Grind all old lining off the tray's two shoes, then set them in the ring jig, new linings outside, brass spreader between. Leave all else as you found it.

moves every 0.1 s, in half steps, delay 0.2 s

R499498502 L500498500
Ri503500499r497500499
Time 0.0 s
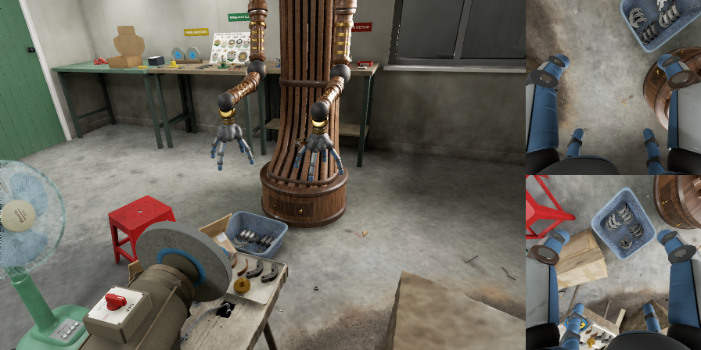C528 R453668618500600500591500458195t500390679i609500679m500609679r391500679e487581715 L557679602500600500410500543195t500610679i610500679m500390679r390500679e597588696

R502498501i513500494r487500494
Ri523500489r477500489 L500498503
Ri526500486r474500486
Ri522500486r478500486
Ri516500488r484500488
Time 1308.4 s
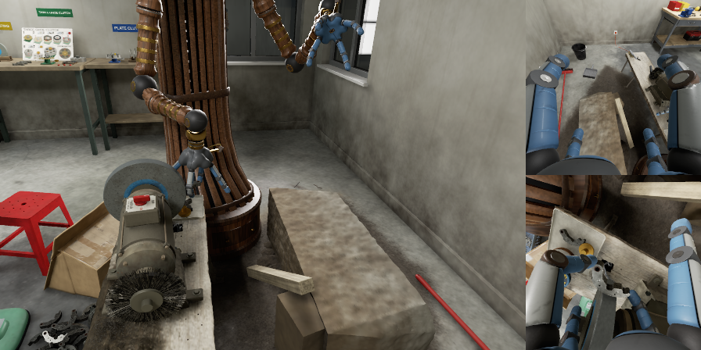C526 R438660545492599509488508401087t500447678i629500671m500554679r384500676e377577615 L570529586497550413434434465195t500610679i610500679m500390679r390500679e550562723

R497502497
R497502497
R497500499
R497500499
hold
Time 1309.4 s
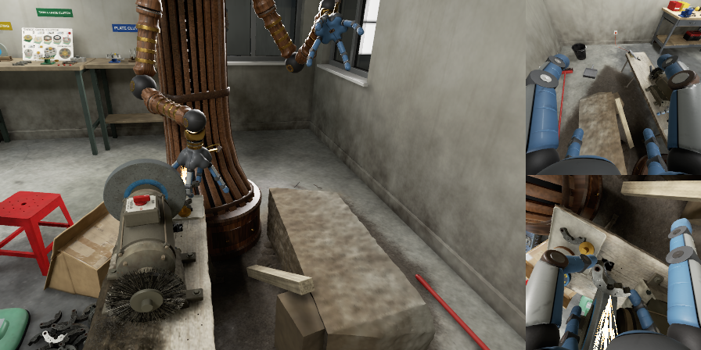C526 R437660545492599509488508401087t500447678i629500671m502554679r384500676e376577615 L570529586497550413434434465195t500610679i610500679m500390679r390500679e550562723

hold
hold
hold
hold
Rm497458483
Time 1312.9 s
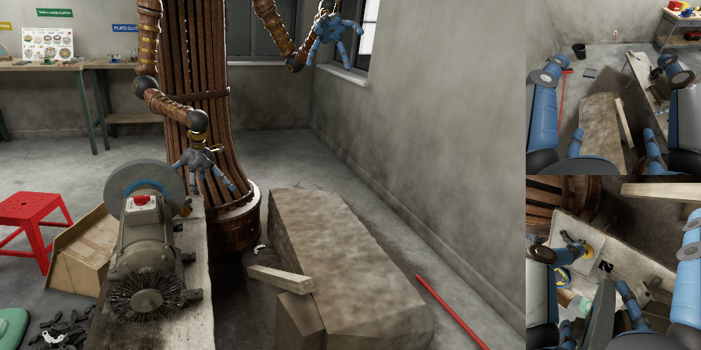C526 R439660545492599509488508401077t500423679i645500659m500519679r354500658e378577616 L570529586497550413434434465195t500610679i610500679m500390679r390500679e550562723

Rt500505500m500494500
Rt500505500m500494500
Rt500505500m500494499
Rt500505500m500493499
Rt500505500
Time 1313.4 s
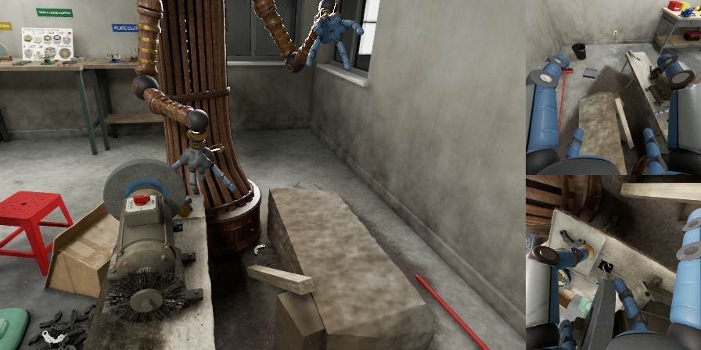C526 R439660545492599509488508401061t500431679i645500659m500511680r354500658e378577616 L570529586497550413434434465195t500610679i610500679m500390679r390500679e550562723

Rt500505500
Rt500505500
Rt500505500
Rt500505500
Rt500505500
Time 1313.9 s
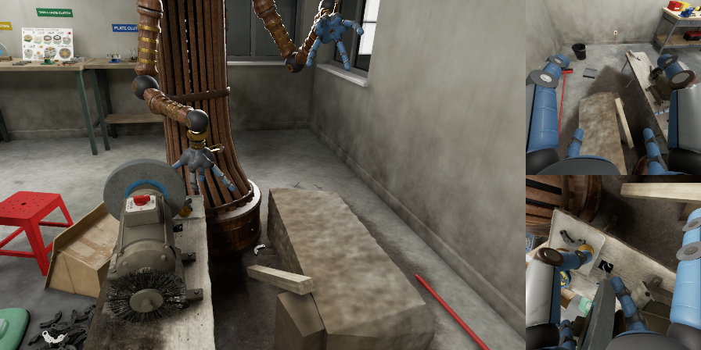C526 R439660545492599509488508401048t500438679i645500659m500506679r354500658e378577616 L570529586497550413434434465195t500610679i610500679m500390679r390500679e550562723

Rt500505500
Rt500505500
Rt500506500
Rt500506500
Rt500506500
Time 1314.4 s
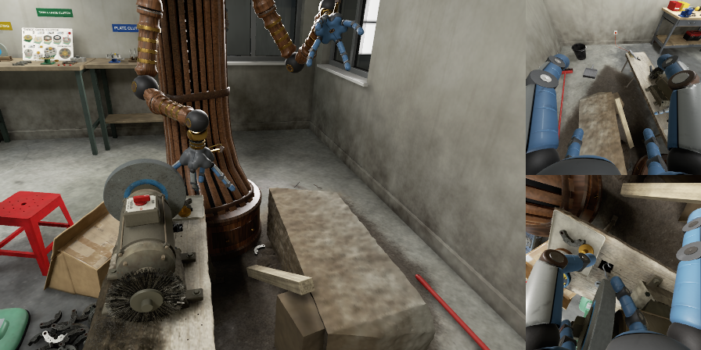C526 R439660545492599509488508401039t500447679i645500659m500506679r354500658e378577616 L570529586497550413434434465195t500610679i610500679m500390679r390500679e550562723

Rt500506500
Rt500506500
Rt500506500
Rt500506500
Rt500506500
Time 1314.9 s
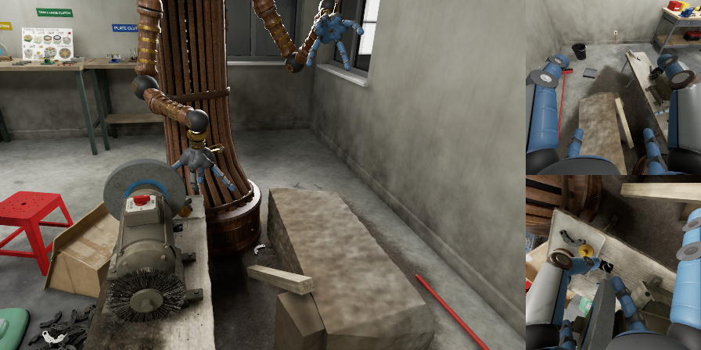C526 R439660545492599509488508401031t500455679i645500659m500506679r354500658e378577616 L570529586497550413434434465195t500610679i610500679m500390679r390500679e550562723

Rt500506500
Rt500506500
Rt500506500
Rt500506500
Rt500506500
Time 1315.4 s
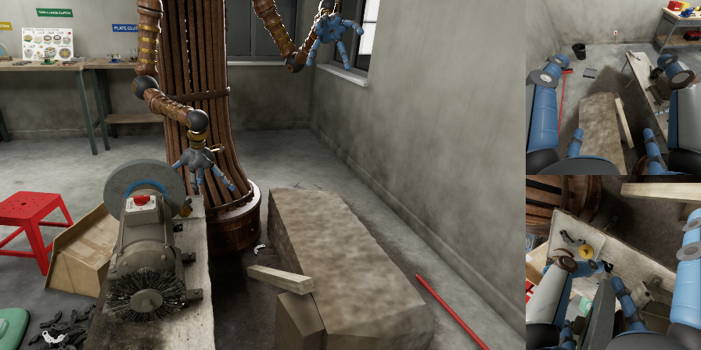C526 R439660545492599509488508401022t500465679i645500659m500506679r354500658e378577616 L570529586497550413434434465195t500610679i610500679m500390679r390500679e550562723

Rt500506500
Rt500506500
Rt500506499
Rt500506499
Rt500506500
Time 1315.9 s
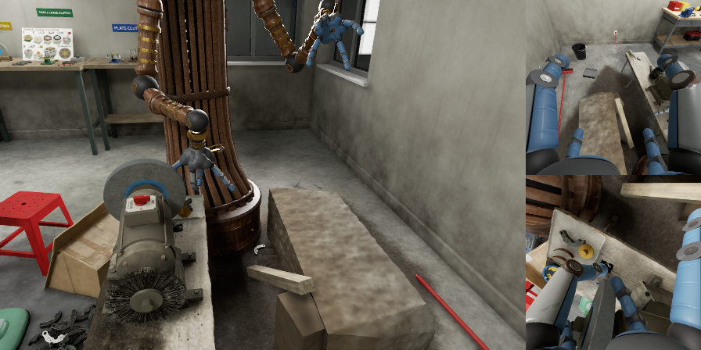C526 R439660545492599509488508401012t500474679i645500659m500506679r354500658e378577616 L570529586497550413434434465195t500610679i610500679m500390679r390500679e550562723

hold
Rt500505500
Rt500505500
Rt500505500
Rt500505500
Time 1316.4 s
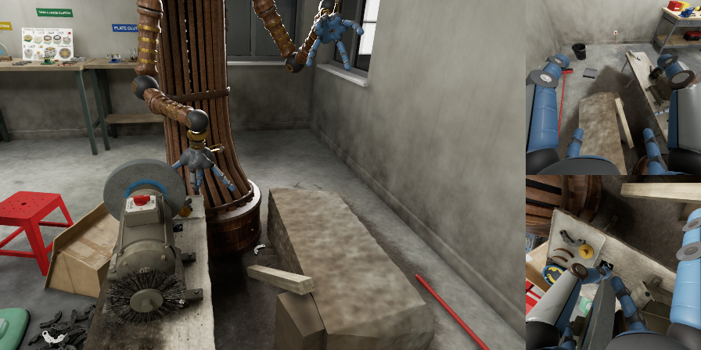C526 R439660545492599509488508401004t500482679i645500659m500506679r354500658e378577616 L570529586497550413434434465195t500610679i610500679m500390679r390500679e550562723

Rt500505500
Rt500505500
Rt500505500
Rt500506500
Rt500504498m500495497
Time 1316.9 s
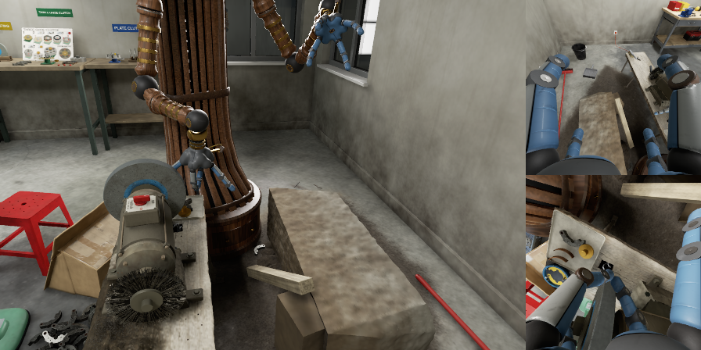C526 R439660545492599509488508401000t500489679i645500659m500507679r354500658e378577616 L570529586497550413434434465195t500610679i610500679m500390679r390500679e550562723

Rt500511493i497500503m500483490r504500504
Rt500504497i490500508m500492496r510500508
Rt500503498i491500507m500495497
Ri495500504
Rt500503498i497500502r505500504
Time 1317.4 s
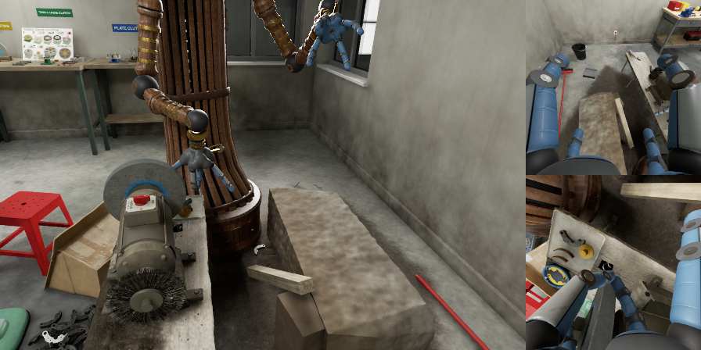C526 R439660545492599509488508401000t500491679i637500665m500506679r362500664e378577616 L570529586497550413434434465195t500610679i610500679m500390679r390500679e550562723

Ri497500502r505500503
Ri498500501r503500502
Rt500503498i498500501m500496498
Ri498500501r501500500
hold
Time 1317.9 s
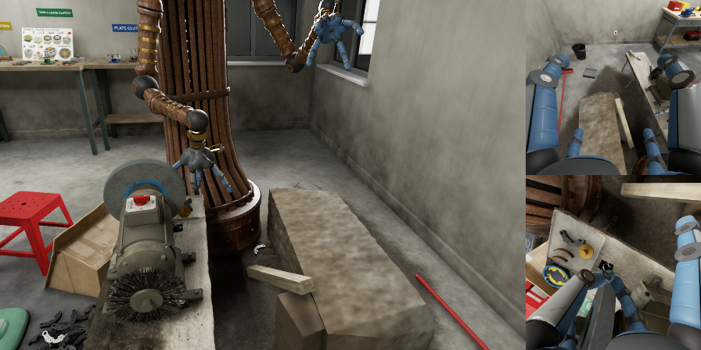C526 R439660545492599509488508401000t500490679i633500667m500506679r367500668e378577616 L570529586497550413434434465195t500610679i610500679m500390679r390500679e550562723

hold
hold
Rt500502498
hold
hold
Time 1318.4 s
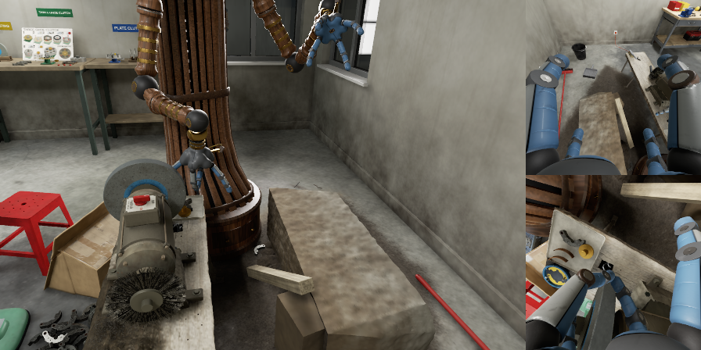C526 R439660545492599509488508401000t500490679i632500668m500506679r369500668e378577616 L570529586497550413434434465195t500610679i610500679m500390679r390500679e550562723

Rm500497498
hold
hold
Rt500503499
hold
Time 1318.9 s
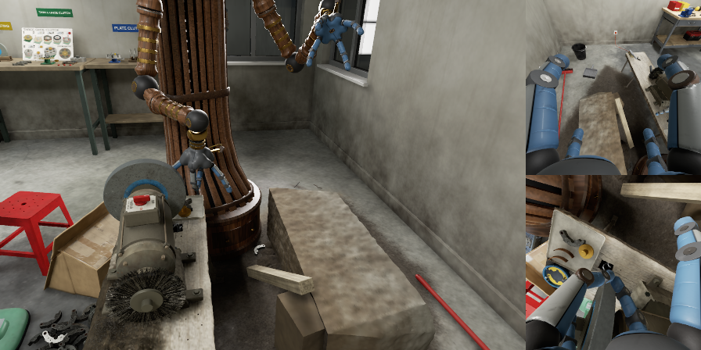C526 R439660545492599509488508401000t500489678i632500668m500506678r369500668e378577616 L570529586497550413434434465195t500610679i610500679m500390679r390500679e550562723

hold
hold
hold
hold
hold
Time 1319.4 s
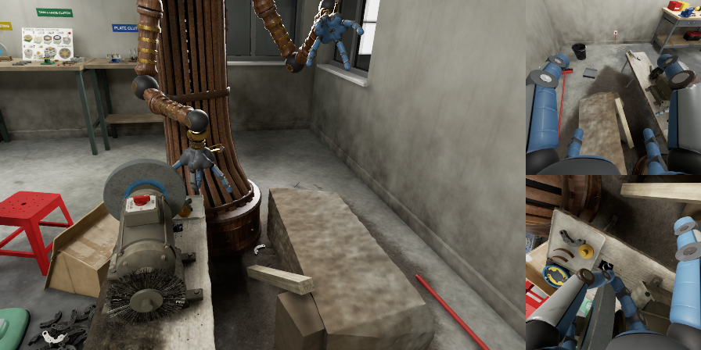C526 R439660545492599509488508401000t500490679i632500668m500506678r369500668e378577616 L570529586497550413434434465195t500610679i610500679m500390679r390500679e550562723

Rm500497498
hold
hold
hold
hold
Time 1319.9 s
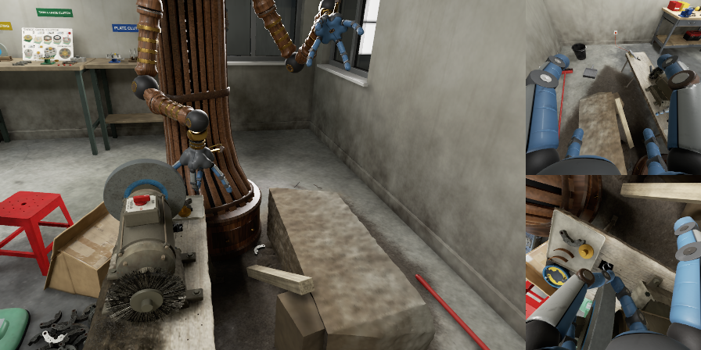C526 R439660545492599509488508401000t500490679i632500668m500506678r369500668e378577616 L570529586497550413434434465195t500610679i610500679m500390679r390500679e550562723

hold
Rm500497498
hold
hold
hold
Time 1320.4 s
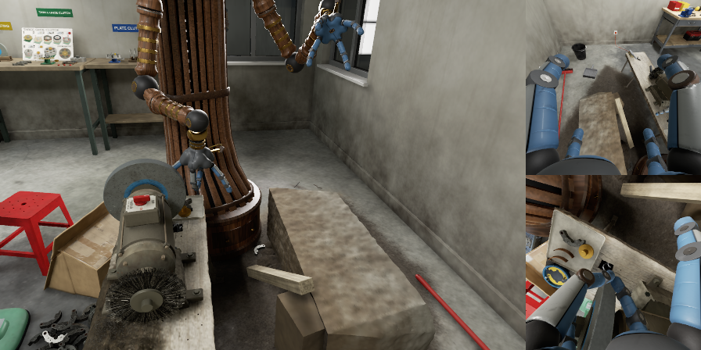C526 R439660545492599509488508401000t500490678i632500668m500506678r369500668e378577616 L570529586497550413434434465195t500610679i610500679m500390679r390500679e550562723

R538500511t500501499m500498499
R573492524500494500500t500488502i503500498m500512503r496500498
R584458537499478496500t500467504i510500493m500540505r491500494
R572424543497462493500t500448502i513500490m500554501r486500490e474494488
R560406546495454491500t500458499i511500491m500543499e461492481
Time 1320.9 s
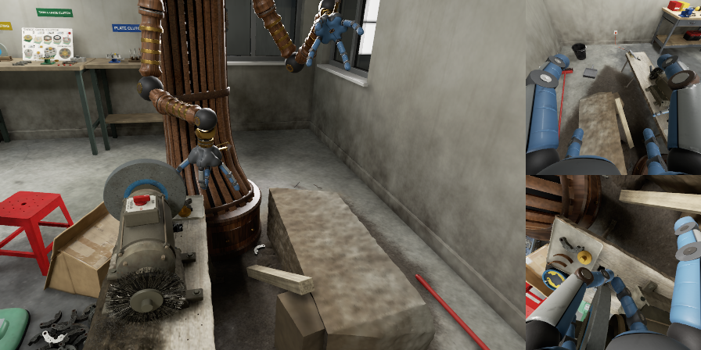C526 R451656550493599508495507400019t500478680i635500666m500517680r365500666e384578617 L570529586497550413434434465195t500610679i610500679m500390679r390500679e550562723

R558400546495450491500t500476497m500528497e470494483
R558398546495450491500e484496487
R553404544495452493500e494498489
R534440528499470496500e495498491
Re492498495
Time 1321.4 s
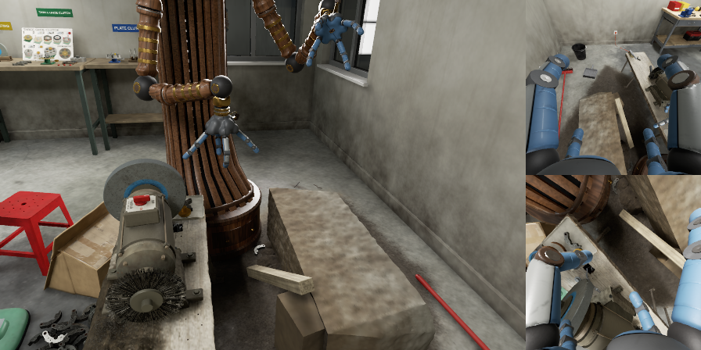C526 R466629562499600499539500408107t500436679i646500658m500563679r355500658e380577613 L570529586497550413434434465195t500610679i610500679m500390679r390500679e550562723

Rt500501500m500499500
hold
R502502499500500500500
hold
hold
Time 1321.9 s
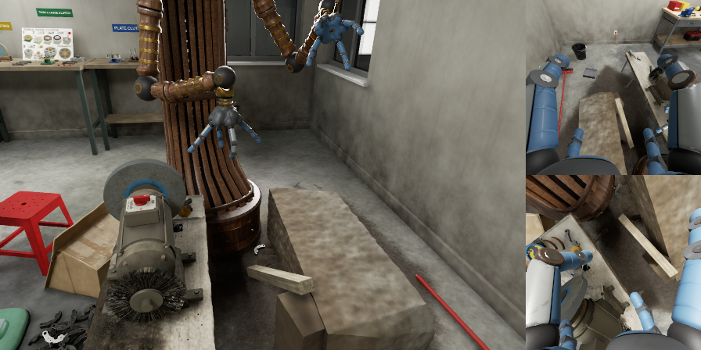C526 R467626563500600500543500410106t500437679i646500657m500563679r355500658e381577613 L570529586497550413434434465195t500610679i610500679m500390679r390500679e550562723

B499501500
B492507500
B481517499
B470527498
B463533499
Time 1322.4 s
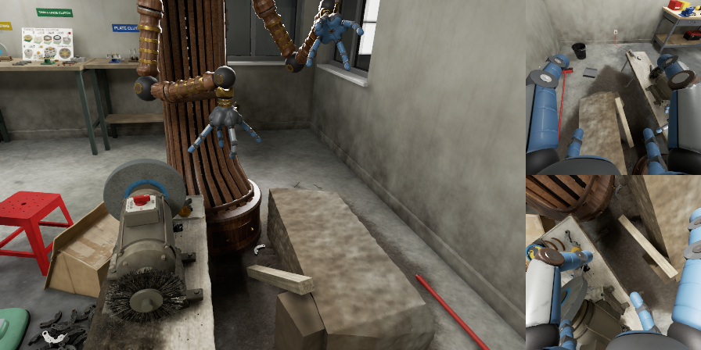C526 R468627567500600500543500410106t500437679i646500657m500563679r355500658e380577617 L570530589497550414434434464195t500610679i610500679m500390679r390500679e550562727

B461536501
B465533500
B475525499
B487512499
B495504499
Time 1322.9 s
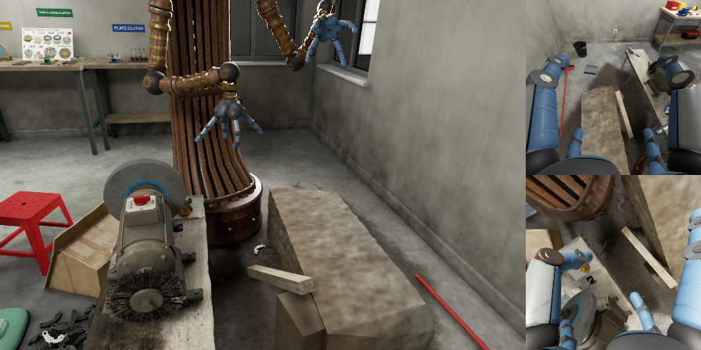C526 R470626594499600499543499410106t500437679i646500657m500563679r355500658e380577642 L573530616496549413434433465195t500610679i610500679m500390679r390500679e552562752

B493506499
B483516499
B473527500
B465535501
B460541500
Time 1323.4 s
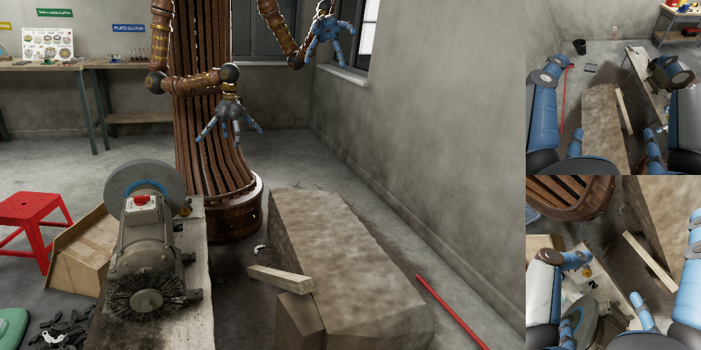C526 R470627602500600501542501409106t500437679i646500657m500563679r355500658e381577652 L572530622496550414433434465195t500610679i610500679m500390679r390500679e553562761

B457545499
B456546499
B454545497
B450543489
B453537484
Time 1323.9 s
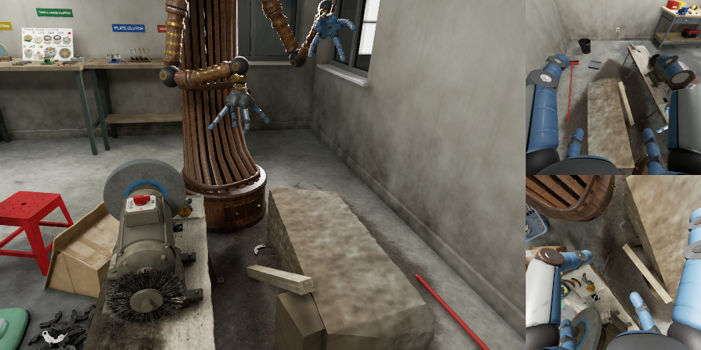C526 R481626639499600500544500410106t500437679i646500657m500563679r355500658e390577682 L583530663497549413435433464195t500610679i610500679m500390679r390500679e559562795

Rr499500499 B465529497
B476524503
B487519504
B497511503
hold
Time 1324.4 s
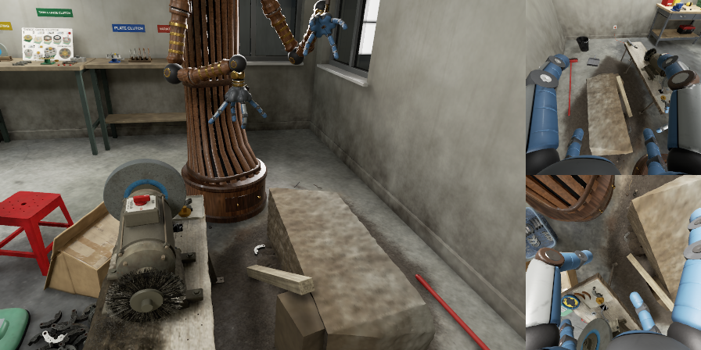C526 R476626659500600499542499409106t500437679i646500657m500563679r355500659e388577708 L579529680496549413433434466195t500610679i610500679m500390679r390500679e560562816

Rr498500498
hold
hold
hold
hold
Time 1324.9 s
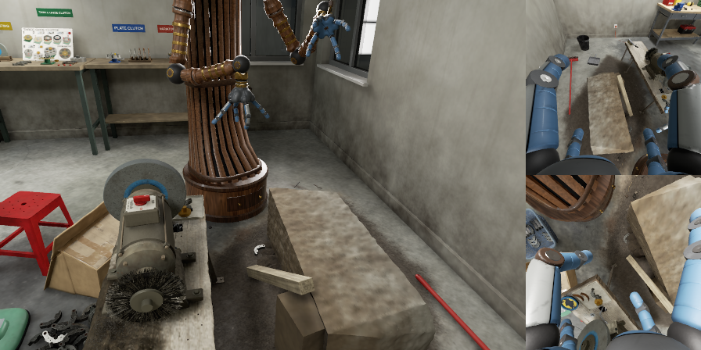C526 R477626658500600500542500409106t500437679i646500657m500563679r356500659e389577708 L580530679496550413433434465195t500610679i610500679m500390679r390500679e561562816

hold
hold
hold
hold
Rt500507502i492500507m500497502r507500506
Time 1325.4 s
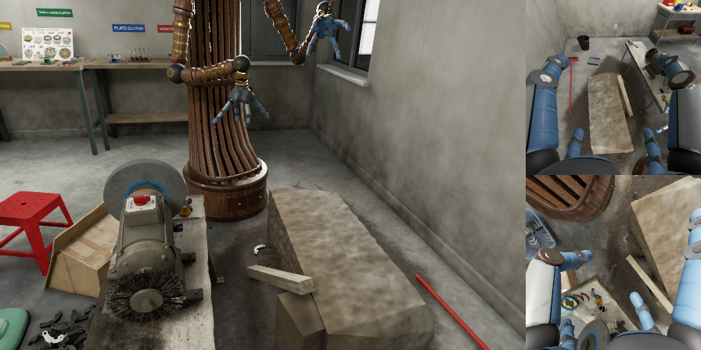C526 R478626658500600500542500409106t500437679i646500657m500563679r356500659e389577708 L581530680496550413434434465195t500610679i610500679m500390679r390500679e561562817

Rt500536504i463502524m500490506r535501522
Rt500562497i425504533m499478510r570503531
Rt500578481i400505526m499479509r598503524
Rt500560476i423504512m499479504r576503512
Ri455502501m500487500r546501501
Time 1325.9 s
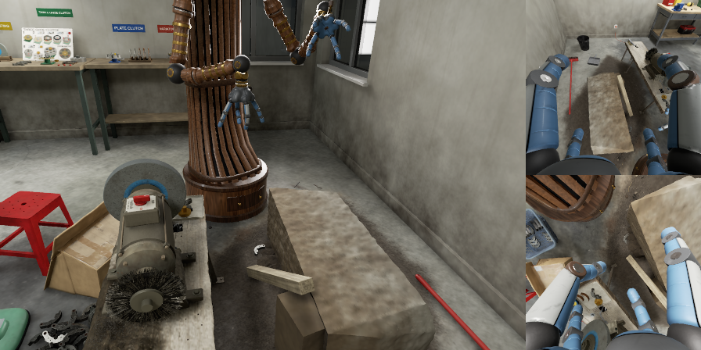C526 R478626658500600500542500409034t500495679i583504690m499549690r416502689e389577708 L581530680496550413434434465195t500610679i610500679m500390679r390500679e561562817

Rt500508494
Rt500498501i488499496m500492497r513500496
Rt500491507i485498485m500489486r515498485
Rt500487509i491496462m501492464r509497462
Rt500483512i503496448m501502453r497497448
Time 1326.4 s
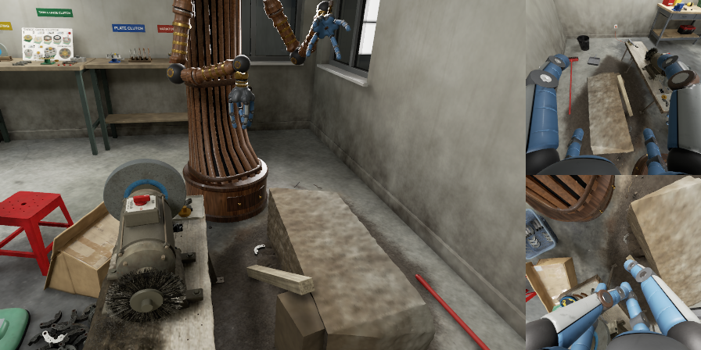C526 R478626658500600500542500409000t500522665i526504682m499528683r474503682e389577708 L581530680496550413434434465195t500610679i610500679m500390679r390500679e561562817

Ri511497458m501503457r489498458
Rt500484512m501496469
Rt500495502m500503487
Rt500496502i503499498m500503494r497500497
Rt500495502
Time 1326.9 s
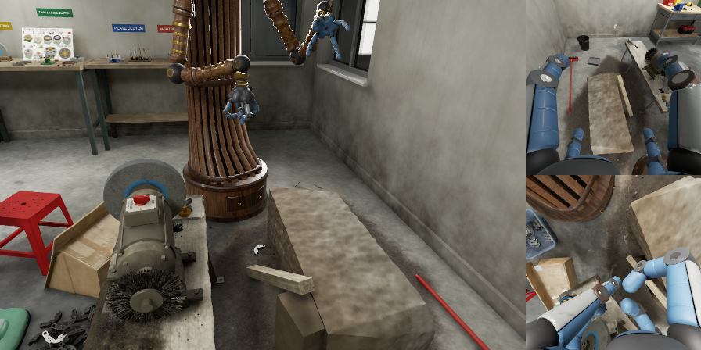C526 R478626658500600500542500409005t500507676i533500634m500532636r467500634e389577708 L581530680496550413434434465195t500610679i610500679m500390679r390500679e561562817

Rt500494503i501500499r499500499e508502510
Re515506518
Re517506521
Re517506521
Re519504521
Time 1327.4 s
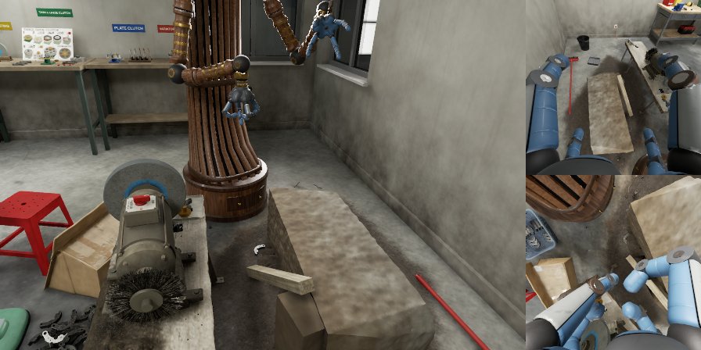C526 R478626658500600500542500409014t500500679i534500632m500534632r466500632e391578711 L581530680496550413434434465195t500610679i610500679m500390679r390500679e561562817

Re518504519
Re517504517
Re515504518
hold
Re514502514
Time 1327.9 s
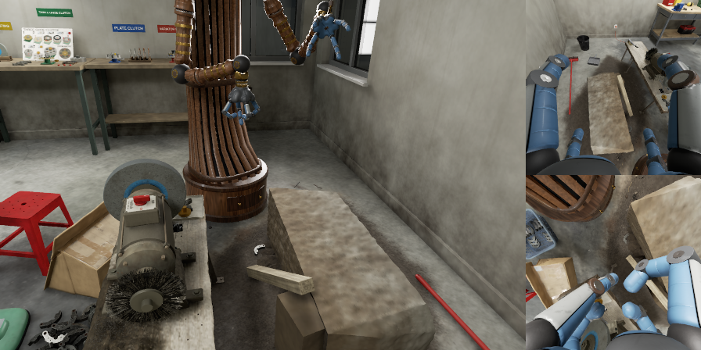C526 R478626658500600500542500409014t500500679i534500632m500534632r466500632e394579716 L581530680496550413434434465195t500610679i610500679m500390679r390500679e561562817

hold
Re516502513
hold
Re514502514
R500504500500494500500
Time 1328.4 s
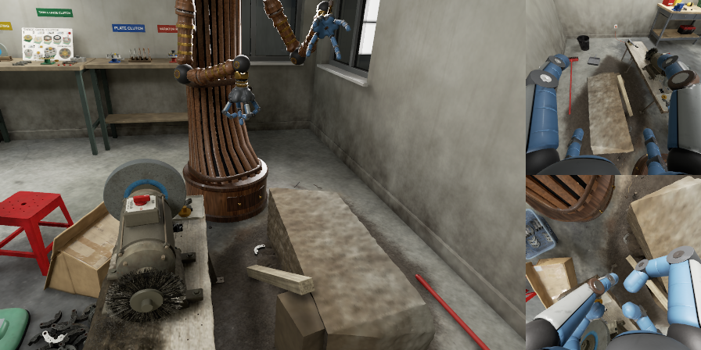C526 R478626658500600500542500409014t500500679i534500632m500534632r466500632e396579719 L581530680496550413434434465195t500610679i610500679m500390679r390500679e561562817

R508530488501470497500
R519560478500444494500
R524574474499432492500
R524574474499428492500
R522574473499428492500
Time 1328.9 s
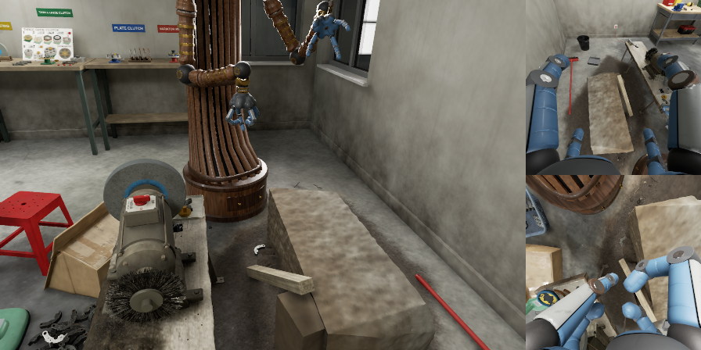C526 R482637655503600501571499430014t500500679i534500632m500534632r466500632e400579720 L581530680496550413434434465195t500610679i610500679m500390679r390500679e561562817

R524574472496430491500
R524574472494430489500
R524574474494430489500
R522574473494430489500
R524574472492430490500
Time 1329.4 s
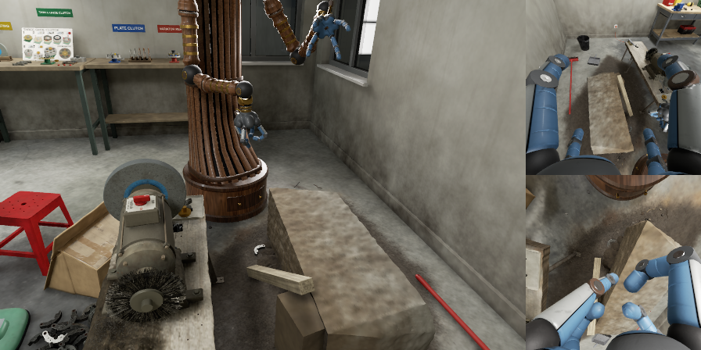C526 R489658647509600503599491489014t500500679i534500632m500534632r466500632e409579718 L581530680496550413434434465195t500610679i610500679m500390679r390500679e561562817

R524574472489430489500
R524574474489430489500
R524574472489430489500
R524572472488430490500
R524572472488430490500
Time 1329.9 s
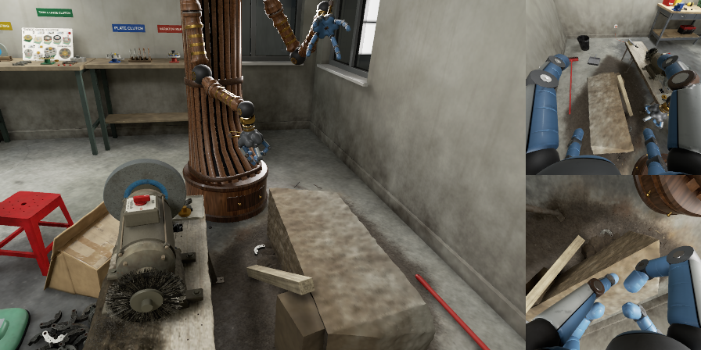C526 R496678639516599505583484553014t500500679i534500632m500534632r466500632e424578715 L581530680496550413434434465195t500610679i610500679m500390679r390500679e561562817

R522568474488436490500
R513542484491460493500
R503512497495486498500
hold
R498498501
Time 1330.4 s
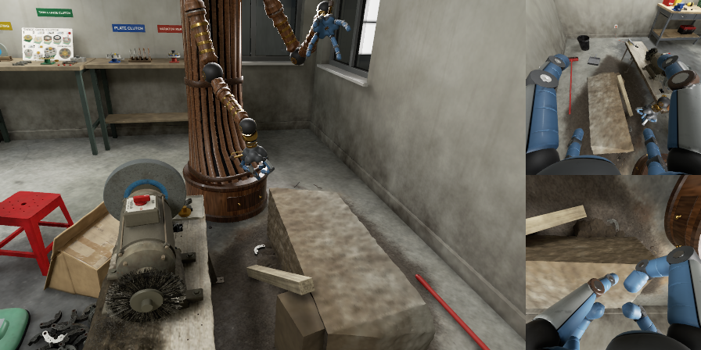C526 R501692634520598506551484585014t500500679i534500632m500534632r466500632e436575707 L581530679496550413434434465195t500610679i610500679m500390679r390500679e561562817

hold
R497504499 L497502499
R498508501e506510500 L497508499e504508499
R498514501e505518502 L498516501e506516498
R500520500e503526501 L496520501e506524498
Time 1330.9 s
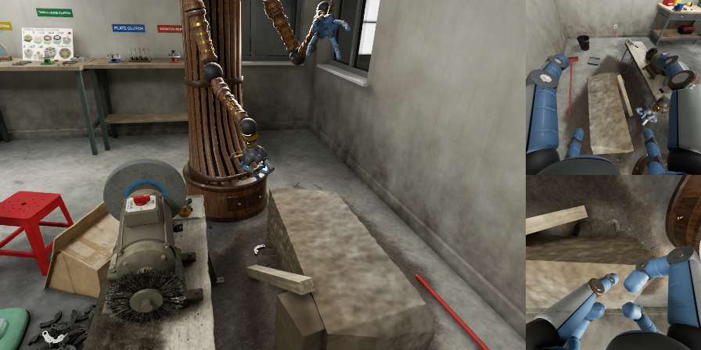C526 R501693634520598505551485585014t500500679i534500632m500534632r466500632e436575708 L581531680496550413434434465195t500610679i610500679m500390679r390500679e561563817

R498528501e503528497 L496526501e504528499
R498536501e503534497 L496534501e502534499
R498540501e505538496 L498540501e499540498
R500544500e507540495 L498544501e497544497
R500550500e509538495 L498550501e493546498
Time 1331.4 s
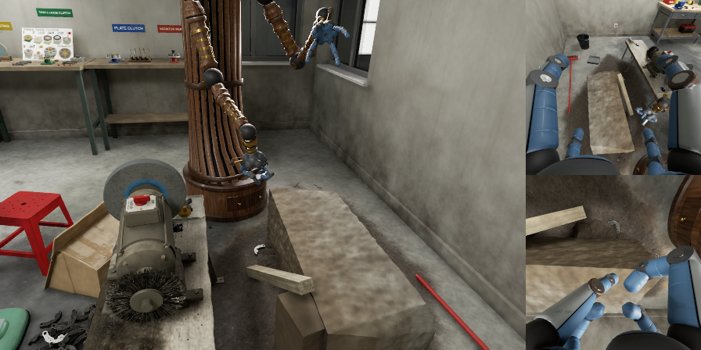C526 R501703634520598505551485585014t500500679i534500632m500534632r466500632e436584708 L581541680496550413434434465195t500610679i610500679m500390679r390500679e560572817

R498548501e507540495 L496548500e496544500
R498544501e503540497 L496542500e499542498
R498540501e504540499 L496538501e504540499
R498538501e504540499 L496538501e504540499
R500538500e504540499 L498540501e504540499
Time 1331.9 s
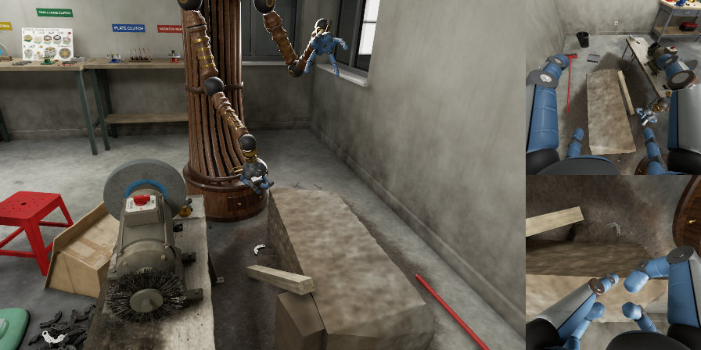C526 R501715634520598505551485585014t500500679i534500632m500534632r466500632e437595707 L581553680496550413434434465195t500610679i610500679m500390679r390500679e559584817

R500540500e503540497 L497540499e502540499
R500538500e501540497 L496538500e504538499
R497540499e503540497 L496540501e502540499
R498538501e502540499 L496538501e504540499
R498536501e502540499 L498536501e506538498
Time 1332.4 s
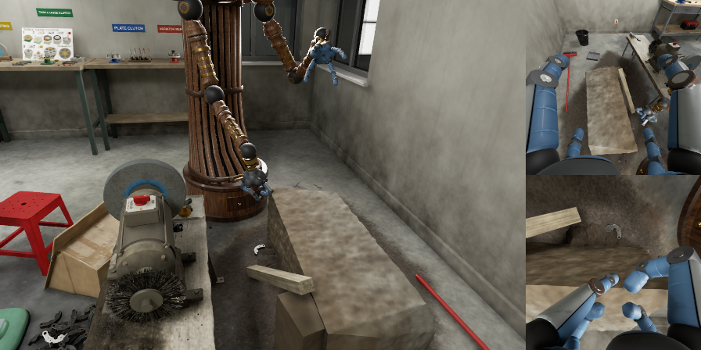C526 R501726634520598505551485585014t500500679i534500632m500534632r466500632e437607707 L581564680496550413434434465195t500610679i610500679m500390679r390500679e559596817

R498540501e504538499 L498540501e502540499
R498542501e505540496 L498540501e502540499
R500538500e504540499 L497538499e504540499
R500536500e502540499 L496536500e506538498
R498542501e503540497 L496540501e500540500
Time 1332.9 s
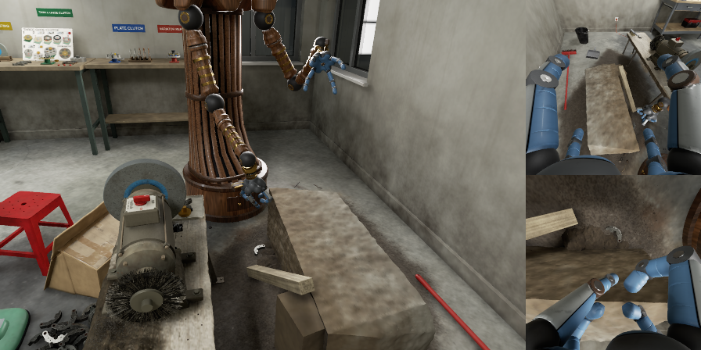C526 R501737634520598505551485585014t500500679i534500632m500534632r466500632e437618707 L581575680496550413434434465195t500610679i610500679m500390679r390500679e559607817

R498542501e503540497 L498540501e500542500
R500538500e502540499 L498538501e504540499
R500540500e504540499 L496540501e502540499
R498540501e504540499 L496540501e502540499
R498538501e502540499 L498538501e504540499
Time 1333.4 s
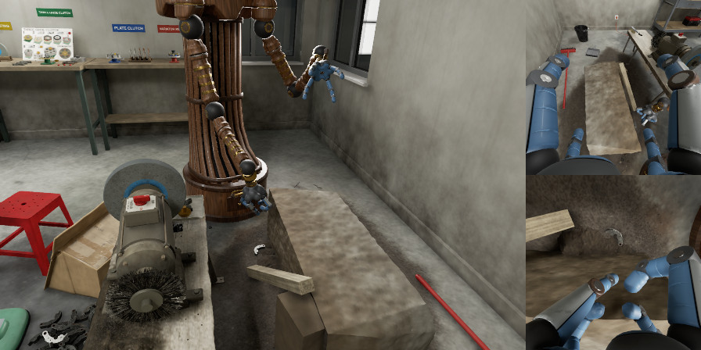C526 R501750634520598505551485585014t500500679i534500632m500534632r466500632e437629707 L581588680496550413434434465195t500610679i610500679m500390679r390500679e559618817

R500540500e501540497 L497538499e503540497
R500540500e501540497 L497538499e504540499
R498538501e502540499 L498540501e502540499
R498540501e504540499 L498540501e500540500
R500540500e503540497 L498540501e500540500
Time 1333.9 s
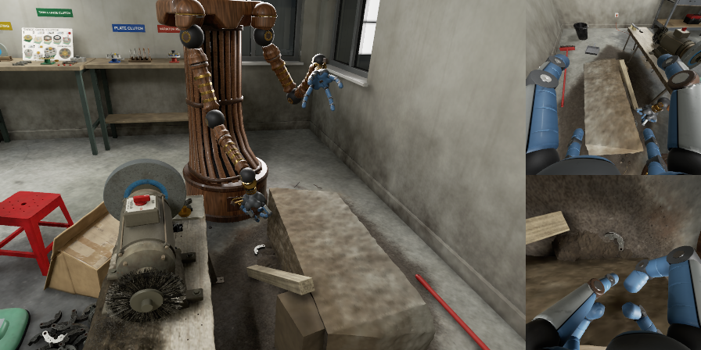C526 R501760634520598505551485585014t500500679i534500632m500534632r466500632e437641707 L581598680496550413434434465195t500610679i610500679m500390679r390500679e559629817

R500540500e504540499 L498538501e502540499
R498538501e502540499 L496538501e504540499
R500538500e502540499 L496538501e504540499
R500540500e502540499 L498538501e504540499
R500542500e501540497 L497540499e502540499
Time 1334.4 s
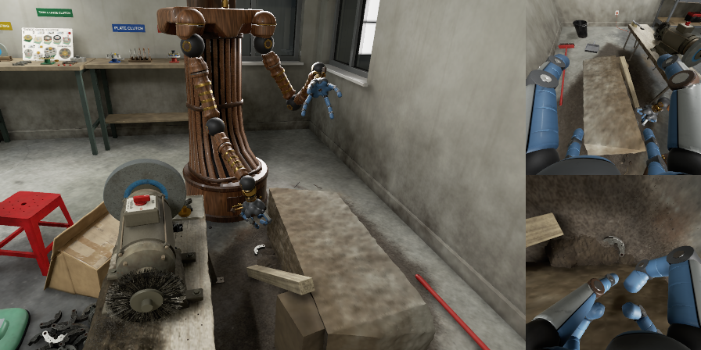C526 R501771634520598505551485585014t500500679i534500632m500534632r466500632e437652707 L581609680496550413434434465195t500610679i610500679m500390679r390500679e559641817

R498540501e502540499 L497540499e502540499
R498538501e502540499 L498540501e502540499
R500538500e502540499 L498538501e502540499
R500536500e500540500 L498534501e506538498
R500530500e497542503 L498528501e512534498
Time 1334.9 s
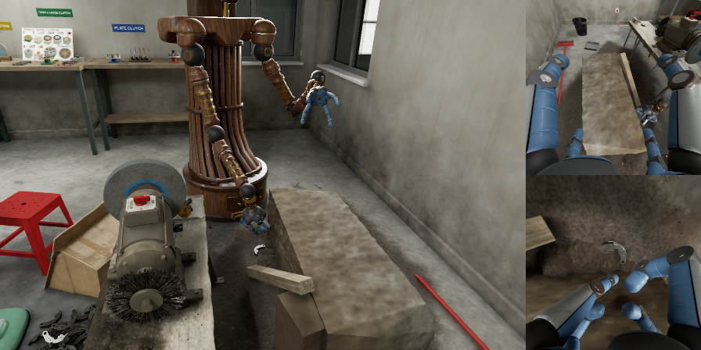C526 R501782634520598505551485585014t500500679i534500632m500534632r466500632e437663707 L581620680496550413434434465195t500610679i610500679m500390679r390500679e559652817

R498524501e497536503 L498522501e513528500
R498516501e500522500 L498516501e506518500
R500510500e504508499 L496510500e500510500
hold
hold
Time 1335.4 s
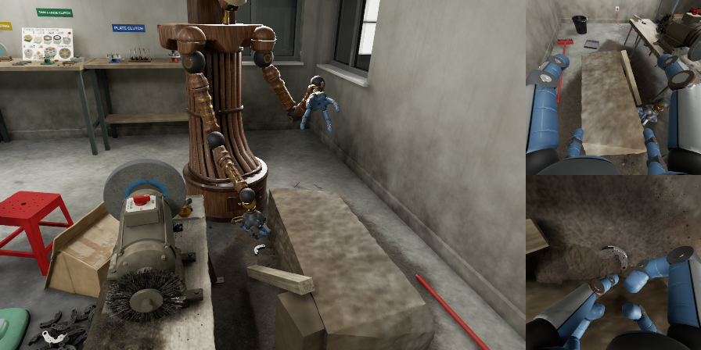C526 R501788634520598505551485585014t500500679i534500632m500534632r466500632e436671708 L581626680496550413434434465195t500610679i610500679m500390679r390500679e561658817

R501504502
R510522505
R520542507
R525550510
R523550510
